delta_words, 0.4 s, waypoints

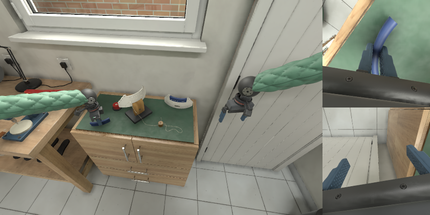R 372 558 478, 0 100 0, -100 0 -9, 110. L -388 686 561, 0 100 0, -34 0 94, 15. Base. Camera 724, 0 70 71, 100 0 0

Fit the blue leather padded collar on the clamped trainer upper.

R right 0 L right 2 up 32 away 2 ccw 1 close 15 B500500500
